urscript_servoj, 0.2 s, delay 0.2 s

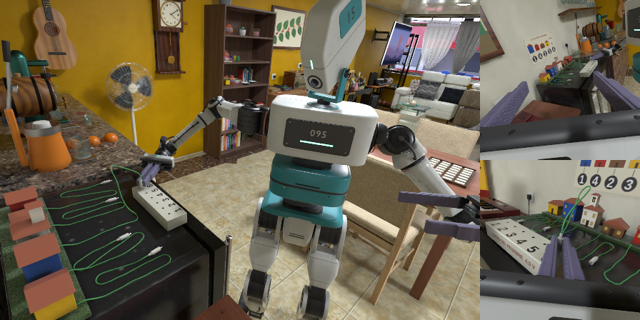R joints 95 142 -131 91 11 58 -131, 222 -595 69, 98 14 -12, 14 -99 1, 11. L joints 26 45 8 100 -50 88 -60, 422 214 290, 7 -100 -7, -99 -6 -15, 128. Torso joints 374. Base. Camera 962 -28 590, -88 -23 -42, -28 96 7
servoj([1.6665, 2.4704, -2.2863, 1.5968, 0.1958, 1.0094, -2.2783]) # right
rq_move(234) # right
servoj([0.4453, 0.7879, 0.1479, 1.7517, -0.8715, 1.5345, -1.0389]) # left
rq_move(0) # left
set_torso([0.374])
set_base([0.000, 0.000, 0.0000])

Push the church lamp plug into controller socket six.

servoj([1.6844, 2.4604, -2.3146, 1.5751, 0.1862, 1.0075, -2.2853]) # right
rq_move(255) # right
servoj([0.4493, 0.7877, 0.1448, 1.7524, -0.8728, 1.5326, -1.0353]) # left
